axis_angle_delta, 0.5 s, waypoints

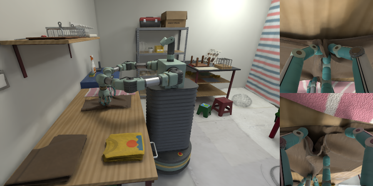R 587 -115 813, -6 24 -97, -95 28 12, 84, tips 0 -50 147, 43 25 147, -43 25 147. L 612 98 828, 1 -14 -99, 84 54 -7, 7, tips 0 12 144, 6 -8 143, -11 -5 143. Base. Camera 436 1184 1379, -10 -91 -39, -99 12 -1

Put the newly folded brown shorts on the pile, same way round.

right position: -0.1 0.4 -0.8; rotation: 0.01 0.01 1.00 0.7; gripper: 8.5; thumb: 0.0 0.1 0.0; index: 0.0 0.0 0.0; middle: 0.0 0.0 0.0
left position: 0.0 0.0 0.0; rotation: -0.24 0.54 -0.80 0.3; gripper: 1.0; thumb: 0.0 -2.0 -1.2; index: -2.1 1.7 -1.8; middle: 2.3 1.2 -1.8
base: 0.0 0.0 0.0
